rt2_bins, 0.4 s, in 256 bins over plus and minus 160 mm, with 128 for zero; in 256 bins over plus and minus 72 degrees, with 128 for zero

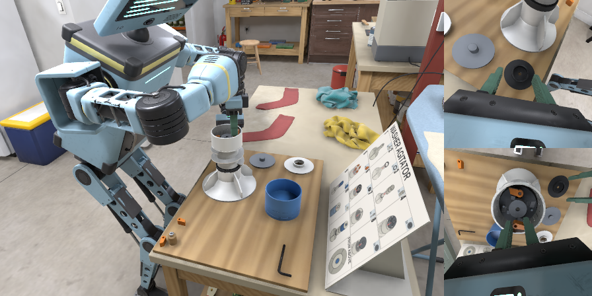R 442 -65 993, 0 -1 -100, -33 94 -1, 24. L 371 118 825, 23 -66 -72, -95 -33 0, 62. Camera 698 -890 1443, -29 81 -51, 95 31 -5

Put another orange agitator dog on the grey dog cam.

0 129 128 122 128 128 128 211 128 128 128 128 128 128 111
